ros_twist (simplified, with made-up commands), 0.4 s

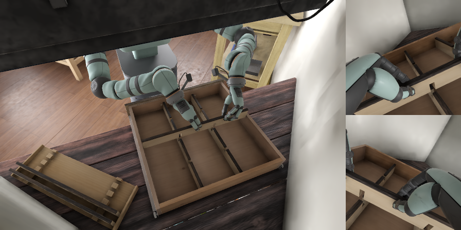R 640 46 920, 15 41 -90, 99 -5 15, 4, tips 12 32 104, 16 48 105, 4 48 105. L 643 157 917, 12 -46 -88, -99 -6 -11, 4, tips 12 -29 105, 16 -44 106, 4 -45 105. Base. Camera 997 -155 1452, -62 19 -76, 33 94 -3

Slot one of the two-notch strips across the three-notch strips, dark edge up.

right_twist: {linear: {x: 0.001, y: -0.002, z: -0.004}, angular: {x: 0.01, y: 0.00, z: 0.00}}
right_gripper: {position: 0.000}
right_thumb: {thumb_x: 0.000, thumb_y: 0.000, thumb_z: 0.000}
right_index: {index_x: 0.000, index_y: 0.000, index_z: 0.000}
right_middle: {middle_x: 0.000, middle_y: 0.000, middle_z: 0.000}
left_twist: {linear: {x: -0.001, y: -0.003, z: -0.001}, angular: {x: 0.02, y: 0.00, z: 0.00}}
left_gripper: {position: 0.000}
left_thumb: {thumb_x: 0.000, thumb_y: 0.000, thumb_z: 0.000}
left_index: {index_x: 0.000, index_y: 0.000, index_z: 0.000}
left_middle: {middle_x: 0.000, middle_y: 0.000, middle_z: 0.000}
cmd_vel: {linear: {x: 0.000, y: 0.000}, angular: {z: 0.000}}
